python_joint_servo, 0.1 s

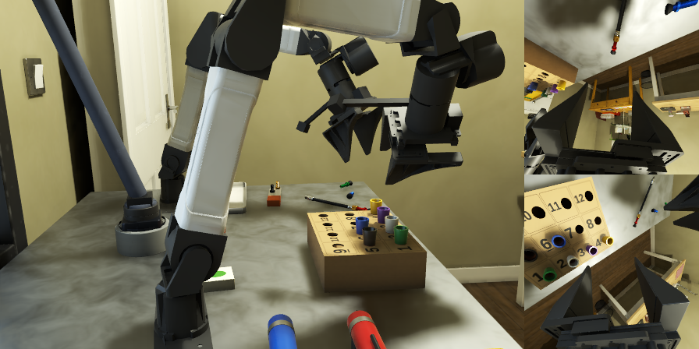R joints 6 17 82 66 57 26, 411 -154 166, 16 56 -81, 21 79 58, 73. L joints 25 19 82 49 76 -29, 455 91 132, 33 -43 -84, 84 54 5, 75. Camera 65 -876 340, 18 95 -24, 98 -19 -3
right.servo_j([0.105, 0.300, 1.435, 1.147, 1.001, 0.449])
right.gripper.move(0.073)
left.servo_j([0.438, 0.339, 1.435, 0.852, 1.319, -0.503])
left.gripper.move(0.075)

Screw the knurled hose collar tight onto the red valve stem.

left.servo_j([0.439, 0.341, 1.392, 0.896, 1.319, -0.499])
